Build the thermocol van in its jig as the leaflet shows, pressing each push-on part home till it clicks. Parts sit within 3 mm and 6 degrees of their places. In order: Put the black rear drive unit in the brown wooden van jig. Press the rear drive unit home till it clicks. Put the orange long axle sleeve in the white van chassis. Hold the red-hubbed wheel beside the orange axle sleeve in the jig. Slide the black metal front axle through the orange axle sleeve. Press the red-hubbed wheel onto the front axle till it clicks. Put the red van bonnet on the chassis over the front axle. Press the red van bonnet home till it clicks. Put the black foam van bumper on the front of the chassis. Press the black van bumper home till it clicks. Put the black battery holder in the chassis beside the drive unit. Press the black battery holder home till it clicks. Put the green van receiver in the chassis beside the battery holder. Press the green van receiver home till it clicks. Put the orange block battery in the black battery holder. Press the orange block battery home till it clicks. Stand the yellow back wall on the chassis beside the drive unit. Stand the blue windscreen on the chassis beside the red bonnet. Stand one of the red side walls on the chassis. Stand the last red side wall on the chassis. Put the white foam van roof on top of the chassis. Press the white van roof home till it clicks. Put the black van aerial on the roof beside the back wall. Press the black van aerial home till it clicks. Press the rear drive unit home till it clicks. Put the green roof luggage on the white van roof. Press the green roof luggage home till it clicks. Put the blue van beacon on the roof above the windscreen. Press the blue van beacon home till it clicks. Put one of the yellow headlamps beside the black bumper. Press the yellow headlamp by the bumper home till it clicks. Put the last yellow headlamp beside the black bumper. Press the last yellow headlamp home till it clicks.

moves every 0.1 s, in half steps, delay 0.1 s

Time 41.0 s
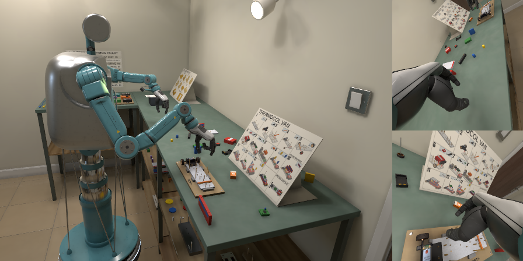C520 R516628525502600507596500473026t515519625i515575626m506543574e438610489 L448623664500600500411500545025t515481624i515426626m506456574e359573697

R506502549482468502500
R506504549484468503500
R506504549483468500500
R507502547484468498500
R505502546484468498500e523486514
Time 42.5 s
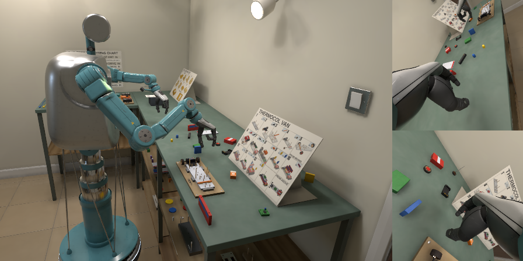C520 R519630552511596473593500538026t515519625i515575626m506543574e449604500 L448623664500600500411500545025t515481624i515426626m506456574e359573697

R503506546484468492500
R503506546486468491500
R502506547486468491500
R503508546486468491500
R503506546487468489500
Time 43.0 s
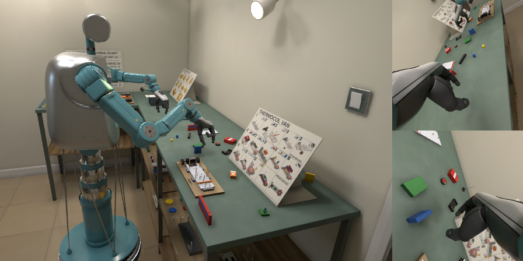C520 R521631563526590465579500561026t515519625i515575626m506543574e451602505 L448623664500600500411500545025t515481624i515426626m506456574e359573697

R503508546488468487500
R501510545488468487500
R502510543488468485500
R502510543490468486500
R502512543490468486500
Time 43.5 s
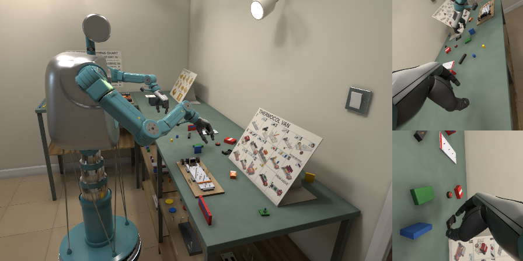C520 R522633575547581466558500582026t515519625i515575626m506543574e453601508 L448623664500600500411500545025t515481624i515426626m506456574e359573697

R502512543493468485500
R504512542493468483500
R502512541493468483500
R502514541495468483500
R503518539495468483500
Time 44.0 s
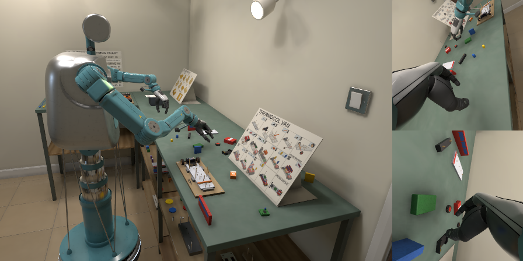C520 R524636587568570478531500595026t515519625i515575626m506543574e453601510 L448623664500600500411500545025t515481624i515426626m506456574e359573697

R504520537495468483500
R502522537498468482500
R501522532499470485500
R501520522500478487500
R502514513501486492500
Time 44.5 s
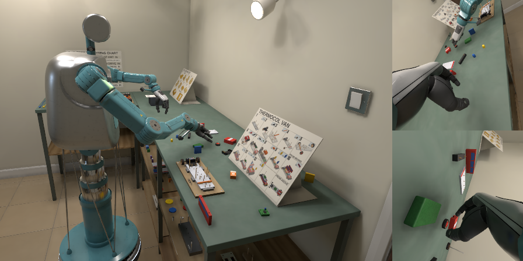C520 R525642597581558497504500600026t515519625i515575626m506543574e453601511 L448623664500600500411500545025t515481624i515426626m506456574e359573697

hold
hold
R500500500500500500500
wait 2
R519508500500498500500
R536518500500496500500
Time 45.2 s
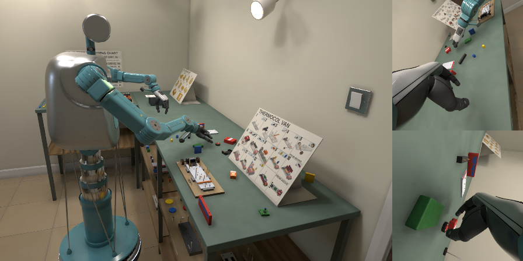C520 R527643597582558499502500600026t515519625i515575626m506543574e454600512 L448623664500600500411500545025t515481624i515426626m506456574e359573697

R540522499
R537524498
R528520499
R519512500
R508506501
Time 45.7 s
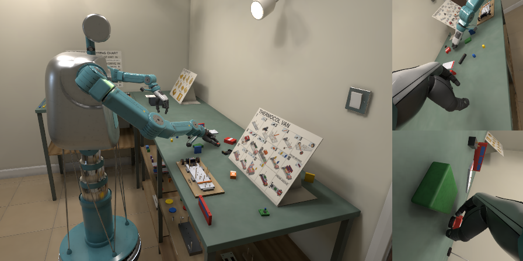C520 R535648597582558500500500600026t515519625i515575626m506543574e456597519 L448623664500600500411500545025t515481624i515426626m506456574e359573697

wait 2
Rt501505500i500497500 Lt500501500i500499500
Rt501511500i500491500
Rt501514500i500487500
Rt501513500i501487500
Rt501502499i500497499
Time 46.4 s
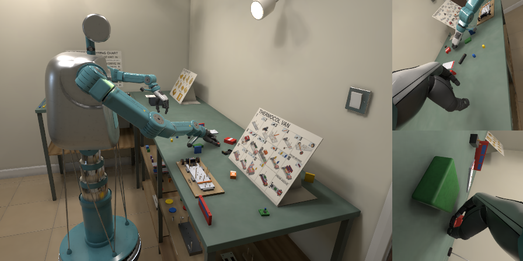C520 R536648597582558500500500600013t514527625i515567626m506543574e456597519 L448623664500600500411500545026t515481624i515425626m506456574e359573697

Rt501505498i501494498m500500498
R501498498t501504498i501496498m500500497 L503500499
R500484500t501507499i501493499 L518496498508502496500
R500468500499500504500t501507499m500500497 L536492496515504493500
R497452501501498515500m500500497 L551490493523508489500
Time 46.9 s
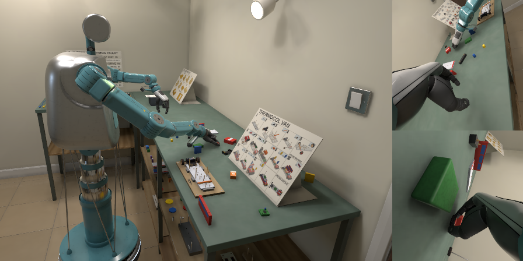C520 R536646597582558500500500600012t515528625i515566626m507544571e458595517 L451622663502600503411500545026t515481624i515425626m506456574e362575696

R492446497501498528500 L562492492527508484500
R483446494500496536500t501507498m500500497e545424474 L568492492529508483500
R475452491501496539500t501508498i501492498e538428475 L568492492529510483500
R469456491501496539500t501509498i501491498m500500497 L566494494529510483500
R463462491501496539500t501510498i501490497m500500497 L566496494528508482500
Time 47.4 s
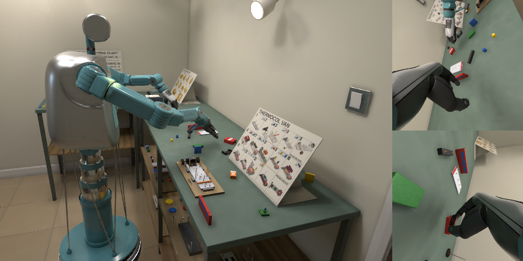C520 R530633596560580502498499600012t515528624i515566626m507544567e467579510 L470620662518594530415500553026t515481624i515425626m506456574e377581691

R459466490501496539500t501511497i502489497 L568496492528508480500
R457468489501498539500t501512497i502488497m500501498 L567500492528510480500
R455472488501496539500m500501498 L567502492528510480500
R455476488499496538500 L566504494526510480500
R455478488499496538500 L568504494526510480500
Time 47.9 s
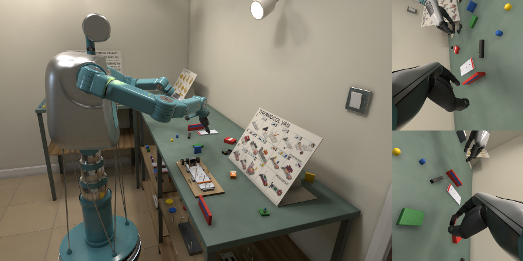C520 R518626593533594504496497600012t515528624i516566626m507545563e469573506 L487619661535581548420500560026t515481624i515425626m506456574e388586684

R453480490501496539500 L568506494526508480500
R453484488501498539500 L566512494527508478500
R453488488499498538500 L561518494524510479500
R452490487499496538500 L548518496519508483500
R452490487499496538500t501510497i501490497 L532516499513506488500
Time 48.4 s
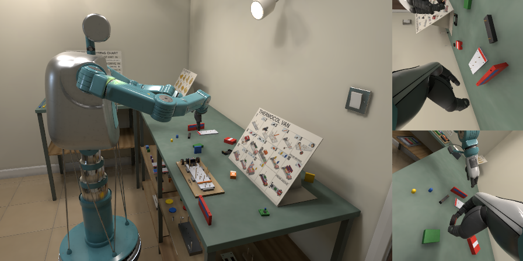C520 R504622590499600505494495600012t515528624i516566626m507545563e469573505 L505621660553560560425500566026t515481624i515425626m506456574e397591675

R454494486499496538500t501511497i501489497 L515512499507504492500
R453496488499496538500i501490497
R451498489497496537500t501507499i501493499e498506499
R452500487498498535500t501506499i501494499m500500502e500508500
R453506488498498535500t500506499e494516500
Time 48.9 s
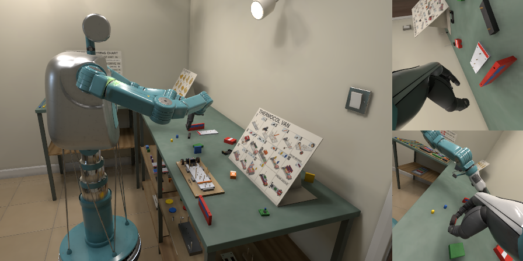C520 R489620586463593504493493599012t515528625i515566626m507545563e468575504 L509623660557554562426500568026t515481624i515425626m506456574e397592674

R453510488500496536500m500500503e492520504
R463512491500496530500
R477512494499498521500
hold
R496502499
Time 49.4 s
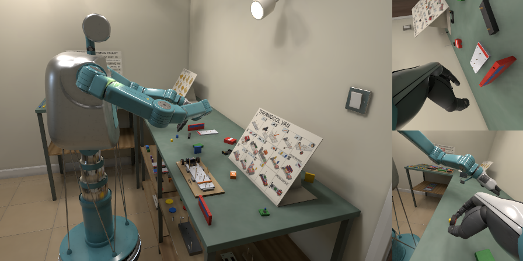C520 R480622584443582503493492599013t514528625i515566626m507545566e467579505 L509623660557554562426500567026t515481624i515425626m506456574e397592673

R500502500
hold
hold
B505495495
B514486487
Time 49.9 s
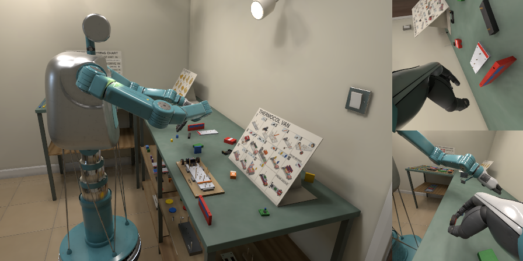C520 R480623584443582503493492599013t514528625i515566626m507545566e467579504 L509623660557554562426500568026t515481624i515425626m506456574e399592673

B523477478
B531469471
B537462465
B540458461
B541457460
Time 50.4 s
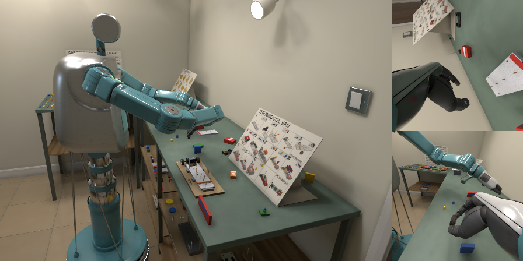C520 R501622562443582509503492600013t514528625i515566626m507545566e482579481 L538623634563554555434501575026t515481624i515425626m506456574e433592656

B540458461
B537461463
B532466468
B526474476
B517483484
